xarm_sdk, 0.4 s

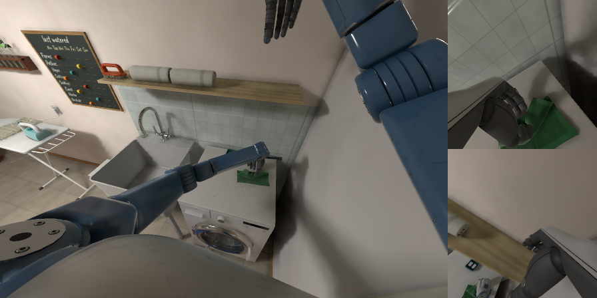R 828 103 816, 0 0 -100, 100 0 0, 136, tips 21 -16 175, 30 148 177, 6 149 178, -18 150 173, -40 147 146. L 859 47 59, -15 -3 -99, -97 -21 15, 39, tips 21 -36 177, 30 -96 178, 6 -97 178, -18 -97 172, -40 -100 155. Camera 140 31 868, 70 25 -67, 34 -94 0
right.set_servo_cartesian([827.7, 103.0, 816.2, -179.9, 0.2, 90.0])
right.set_gripper_position(850)
right.move_thumb(21.2, -15.5, 175.3)
right.move_index(29.9, 148.5, 177.0)
right.move_middle(5.6, 149.2, 177.9)
right.move_ring(-17.8, 149.7, 172.7)
right.move_little(-39.9, 147.0, 145.9)
left.set_servo_cartesian([859.2, 47.3, 58.5, 171.5, 0.1, -78.0])
left.set_gripper_position(243)
left.move_thumb(21.4, -36.2, 176.6)
left.move_index(29.9, -96.4, 178.1)
left.move_middle(5.6, -96.6, 178.2)
left.move_ring(-17.6, -96.8, 172.3)
left.move_little(-39.6, -99.6, 155.0)

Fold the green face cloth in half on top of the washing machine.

right.set_servo_cartesian([828.5, 101.1, 816.0, -180.0, 0.1, 90.0])
left.set_servo_cartesian([898.2, 8.6, 58.7, 168.6, 0.5, -74.1])
left.set_gripper_position(192)
left.move_thumb(21.5, -41.3, 175.8)
left.move_index(29.9, -93.7, 177.9)
left.move_middle(5.6, -94.5, 177.7)
left.move_ring(-17.6, -95.9, 172.4)
left.move_little(-39.5, -98.6, 154.9)
